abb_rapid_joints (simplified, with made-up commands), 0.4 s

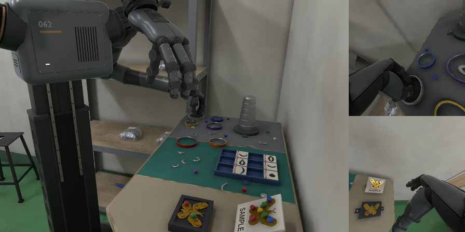R joints 88 44 -62 90 -117 86 -117, 586 17 333, 0 0 -100, 100 0 0, 96, tips 17 -13 122, 29 106 123, 6 107 125, -18 107 121. L joints -55 7 28 128 -3 -68 71, 94 585 27, -1 2 -100, 7 -100 -2, 11, tips 17 -34 123, 25 -60 124, 6 -62 124, -13 -40 65. Torso joints 736. Base. Camera 972 -285 440, -73 60 -33, 63 77 1
T_ROB_R: MoveAbsJ [88.4,44.1,-61.6,90.4,-116.8,85.6,-116.8], v10, fine, tool0;
T_ROB_R: g_MoveTo 96.0;
T_ROB_R: Set_thumb [16.9,-12.7,121.9];
T_ROB_R: Set_index [29.1,106.0,123.5];
T_ROB_R: Set_middle [5.6,107.0,124.6];
T_ROB_R: Set_ring [-18.0,106.8,121.1];
T_ROB_L: MoveAbsJ [-55.2,7.4,27.5,127.6,-3.3,-68.0,71.2], v10, fine, tool0;
T_ROB_L: g_MoveTo 10.6;
T_ROB_L: Set_thumb [17.3,-33.7,122.7];
T_ROB_L: Set_index [24.7,-59.6,123.8];
T_ROB_L: Set_middle [5.6,-61.9,123.9];
T_ROB_L: Set_ring [-13.1,-40.2,64.8];
Set_torso [735.7];
Set_base [0.0,0.0,0.0];

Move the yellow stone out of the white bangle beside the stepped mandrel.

T_ROB_L: MoveAbsJ [-54.7,6.9,26.9,126.0,-4.3,-66.7,71.4], v30, fine, tool0;
T_ROB_L: g_MoveTo 13.9;
T_ROB_L: Set_thumb [17.2,-31.2,123.1];
T_ROB_L: Set_index [24.8,-62.2,124.1];
T_ROB_L: Set_middle [5.6,-61.5,124.3];
T_ROB_L: Set_ring [-13.1,-40.2,66.6];
